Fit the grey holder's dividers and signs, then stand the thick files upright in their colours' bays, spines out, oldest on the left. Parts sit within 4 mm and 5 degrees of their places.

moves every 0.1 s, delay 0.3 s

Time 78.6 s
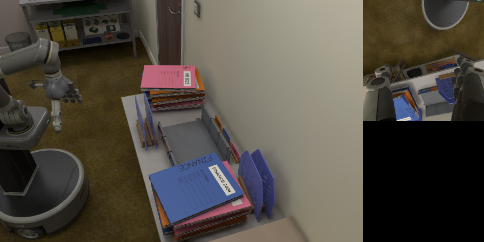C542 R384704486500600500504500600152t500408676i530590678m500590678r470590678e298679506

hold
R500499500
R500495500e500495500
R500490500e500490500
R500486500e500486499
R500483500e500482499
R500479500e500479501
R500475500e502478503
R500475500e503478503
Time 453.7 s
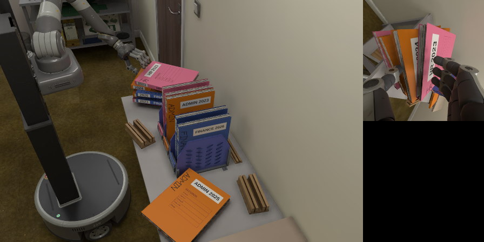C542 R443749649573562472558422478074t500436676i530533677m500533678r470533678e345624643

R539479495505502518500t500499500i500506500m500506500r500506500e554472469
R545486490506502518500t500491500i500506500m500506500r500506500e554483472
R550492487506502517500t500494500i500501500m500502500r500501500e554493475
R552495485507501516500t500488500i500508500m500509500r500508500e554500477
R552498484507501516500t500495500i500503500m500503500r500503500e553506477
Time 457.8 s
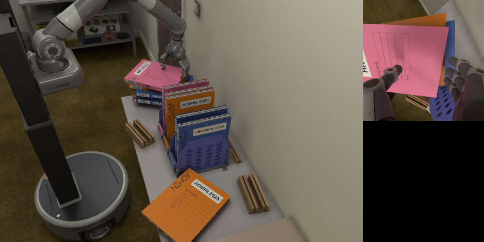C542 R490741628493600502592507461110t500435676i530569678m500569678r470569678e422611600

R449497525490500485500e452487525
R447499525491499484500e451493526
R447501523491499483500t500502500e451498525
R448503520492499483500t500494500e453503525
R449505519493499483500t500494500i500498500m500498500r500497500e456508525
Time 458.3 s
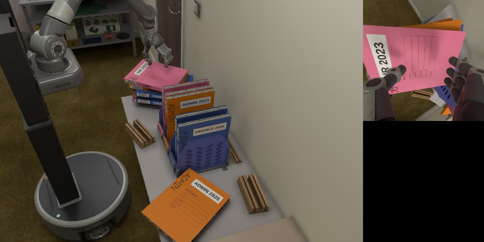C542 R465736641521596483589473462102t500444676i530570678m500570678r470569678e395598613

R453510516494499482500t500492500i500499500m500499500r500498500e458514526
R457515513495498482500t500503500i500491500m500491500r500491500e454523529
R462521510495498482500t500506500i500488500m500488500r500488500
R468526506495498482500i500489500m500488500r500488500
R481526503497498485500i500488500m500488500r500488500
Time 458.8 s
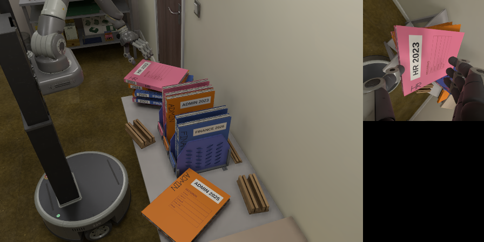C542 R438738652552581472575441470106t500439676i530569678m500569678r470568678e370600626

R495521499498498490500t500502500i500488500m500488500r500488500
R502513496499499495500t500504500i500488500m500488500r500488500
R502506498500499498500t500506500i500488500m500488500r500488500
Rt500509500i500488500m500488500r500489500
Rt500511500i500495500m500495500r500495500
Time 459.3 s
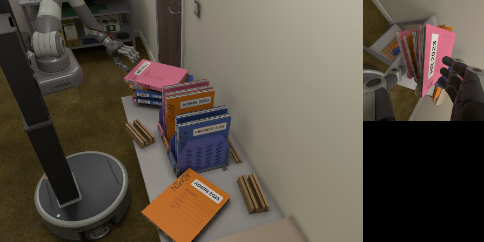C542 R425749654574560469555420477084t500444676i530552678m500551678r470550678e347619641

R500500500t500512500i500495500m500495500r500496500
Rt500503499
Rt500510498i500491499m500492499r500492499
Rt500501500i500503500m500503500r500503500
R502493499501500503500t500498500i500507500m500507500r500507500
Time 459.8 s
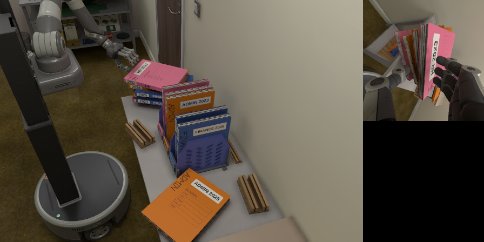C542 R425751654575559470554419477059t500456676i530538678m500538678r470537678e345622642

R505484499502501508500t500499500i500504500m500504500r500504500
R511475497503502513500t500493500i500508500m500508500r500508500
R516471495503502516500t500498500i500502500m500502500r500502500
R523473492504502517500t500490500i500509500m500510500r500510500
R530478488504502518500t500498500i500501500m500502500r500502500
